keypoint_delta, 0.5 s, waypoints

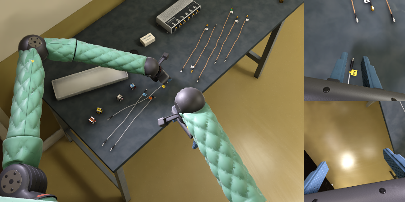R 95 1136 520, 0 100 0, -53 0 85, 110. L 48 1527 1002, 40 87 30, 60 0 -80, 28. Camera 1581, -1 87 49, 100 2 0

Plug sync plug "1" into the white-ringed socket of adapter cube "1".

R500500500500500500500500500 L501540499501500500502500500
